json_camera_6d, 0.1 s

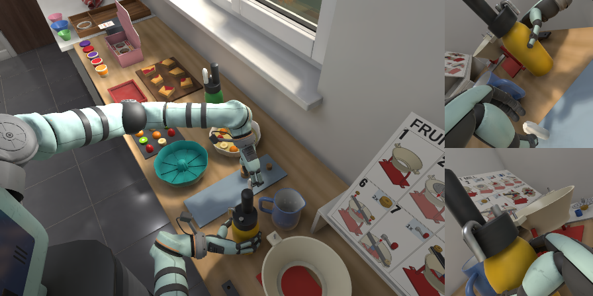R 62 204 740, 67 -42 62, 74 48 -48, 60, tips 13 4 104, 17 76 105, 3 77 105. L 85 93 867, 8 65 76, -46 -65 61, 30, tips 13 -18 104, 18 -60 105, 3 -61 105. Base. Camera 1594, -7 -65 -76
{"right": {"position": [0.062, 0.204, 0.740], "rotation": [0.094, -0.774, -0.627, 0.739, 0.476, -0.477], "gripper": 0.060, "thumb": [0.013, 0.004, 0.104], "index": [0.017, 0.076, 0.105], "middle": [0.003, 0.077, 0.105]}, "left": {"position": [0.085, 0.093, 0.867], "rotation": [-0.884, 0.394, -0.251, -0.461, -0.649, 0.606], "gripper": 0.030, "thumb": [0.013, -0.018, 0.104], "index": [0.018, -0.060, 0.105], "middle": [0.003, -0.061, 0.105]}, "base": [0.000, 0.000, 0.000]}

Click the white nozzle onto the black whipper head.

{"right": {"position": [0.062, 0.205, 0.740], "rotation": [0.094, -0.773, -0.627, 0.739, 0.476, -0.477], "gripper": 0.045, "thumb": [0.016, 0.045, 0.094], "index": [0.017, 0.047, 0.102], "middle": [0.004, 0.062, 0.103]}, "left": {"position": [0.085, 0.101, 0.877], "rotation": [-0.884, 0.396, -0.249, -0.461, -0.649, 0.605], "gripper": 0.027, "thumb": [0.012, -0.018, 0.104], "index": [0.018, -0.059, 0.105], "middle": [0.003, -0.060, 0.105]}, "base": [0.000, 0.000, 0.000]}
